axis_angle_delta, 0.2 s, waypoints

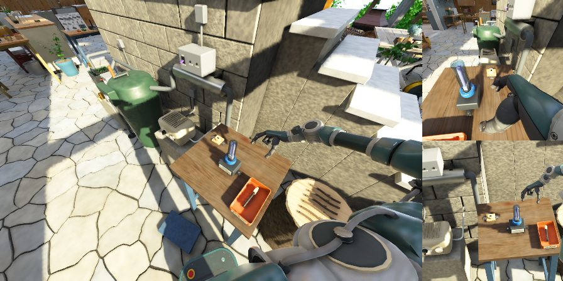R 445 -388 155, -8 57 -82, 99 14 0, 80, tips 14 -1 124, 24 95 126, 6 95 125, -10 40 66, -21 39 60. Base. Camera 126 -32 689, 63 -21 -75, -32 -95 0

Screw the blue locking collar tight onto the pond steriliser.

done
